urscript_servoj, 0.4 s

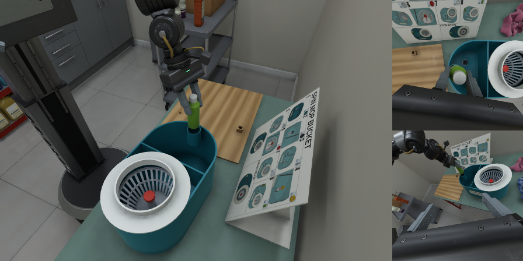R joints 74 65 -42 144 -63 0 -43, 442 -199 461, 47 69 -55, 66 -69 -30, 110. L joints 100 9 -112 69 -61 -2 -36, 705 106 277, 38 -5 -92, -13 -99 0, 34. Torso joints 915. Base. Camera 991 -286 705, -39 55 -74, 82 58 0
servoj([1.2850, 1.1378, -0.7404, 2.5081, -1.0909, 0.0039, -0.7590]) # right
rq_move(0) # right
servoj([1.7411, 0.1579, -1.9543, 1.1972, -1.0603, -0.0346, -0.6249]) # left
rq_move(175) # left
set_torso([0.915])
set_base([0.000, 0.000, 0.0000])

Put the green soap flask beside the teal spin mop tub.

servoj([1.2838, 1.1404, -0.7395, 2.5087, -1.0891, 0.0050, -0.7599]) # right
servoj([1.6964, 0.1605, -1.9671, 1.1912, -1.0268, -0.0663, -0.6334]) # left
rq_move(198) # left
set_base([0.000, 0.000, -0.0001])
